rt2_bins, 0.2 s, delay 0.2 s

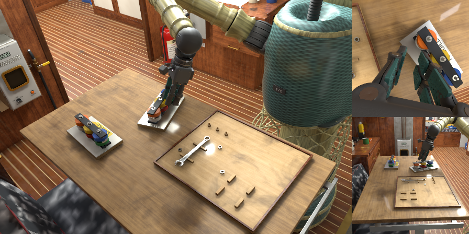R 624 -173 980, 32 -16 -94, -40 -92 2, 25. Camera 1128 587 1653, -43 -63 -64, -78 62 -9

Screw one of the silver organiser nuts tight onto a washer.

0 144 163 101 133 152 163 197
